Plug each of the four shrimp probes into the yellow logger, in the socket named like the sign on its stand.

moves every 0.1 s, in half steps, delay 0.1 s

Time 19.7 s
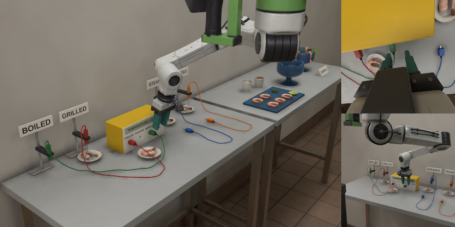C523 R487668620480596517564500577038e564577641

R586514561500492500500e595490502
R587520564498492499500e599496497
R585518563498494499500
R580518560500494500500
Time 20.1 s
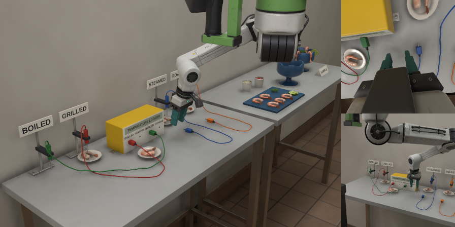C523 R505670633479597515560500580038e585574642

R567516551
R549510538500496500500
R527506521
R512504508
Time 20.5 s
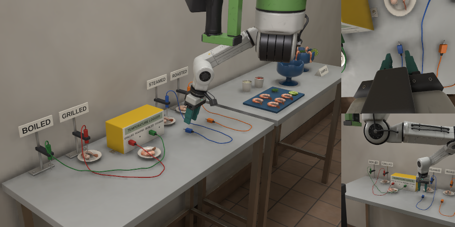C523 R517673643478597515557500582038e599572640

hold
hold
R500498500
R500508500
R497526501
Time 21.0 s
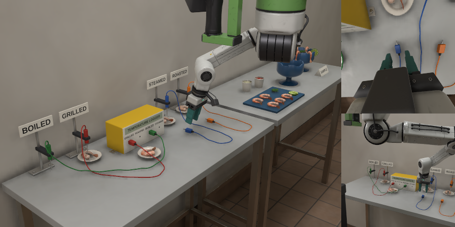C523 R518674643479597515557500582038e600572640

R494542501
R493546503
R496542502500500500462
R499534502
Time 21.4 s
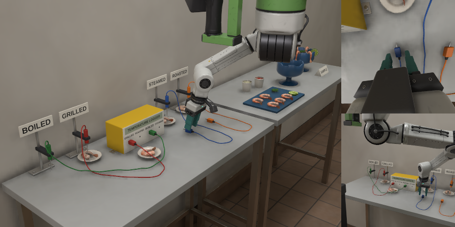C523 R517682643479597514557500582038e597577640

R500522500e499522497
R500510500
R500502500
hold
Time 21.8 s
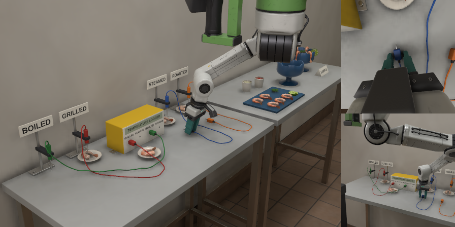C523 R517687644479597515557500582026e597581640

hold
hold
hold
R496480495
R489460488
